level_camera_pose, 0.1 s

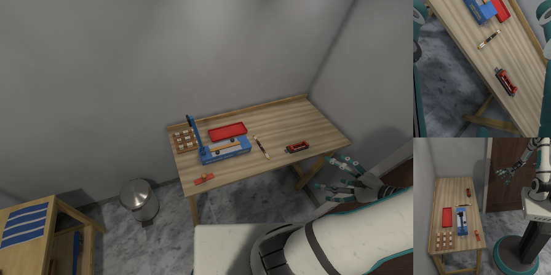R 487 665 340, -46 58 67, 87 12 48, 158, tips 0 -90 147, 85 -28 147, 53 73 147, -53 73 147, -85 -28 147. Base. Camera 1004, 0 78 63, 100 0 0
R622666335454558567587512548158t500500500i500500500m500500500r500500500l500500500 B500500500

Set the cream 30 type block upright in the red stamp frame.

B543473535
